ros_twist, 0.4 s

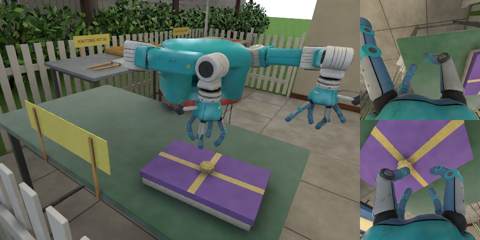R 595 -212 931, 1 0 -100, -78 63 -1, 57, tips 0 -35 123, 35 0 123, 0 35 123, -35 0 123. L 600 180 949, 1 0 -100, 97 -22 1, 23, tips 0 18 123, 96 0 109, 0 -18 123, -96 0 108. Base. Camera 1139 -461 1284, -86 27 -44, 28 96 5

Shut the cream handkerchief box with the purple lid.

right_twist: {linear: {x: -0.193, y: 0.022, z: 0.075}, angular: {x: 0.00, y: 0.00, z: 0.00}}
right_gripper: {position: 0.057}
right_thumb: {thumb_x: 0.000, thumb_y: 0.000, thumb_z: 0.000}
right_index: {index_x: 0.000, index_y: 0.000, index_z: 0.000}
right_middle: {middle_x: 0.000, middle_y: 0.000, middle_z: 0.000}
right_ring: {ring_x: 0.000, ring_y: 0.000, ring_z: 0.000}
left_twist: {linear: {x: 0.000, y: 0.000, z: 0.000}, angular: {x: 0.00, y: 0.00, z: 0.00}}
left_gripper: {position: 0.023}
left_thumb: {thumb_x: 0.000, thumb_y: 0.000, thumb_z: 0.000}
left_index: {index_x: 0.000, index_y: 0.000, index_z: 0.000}
left_middle: {middle_x: 0.000, middle_y: 0.000, middle_z: 0.000}
left_ring: {ring_x: 0.000, ring_y: 0.000, ring_z: 0.000}
cmd_vel: {linear: {x: 0.000, y: 0.000}, angular: {z: 0.000}}
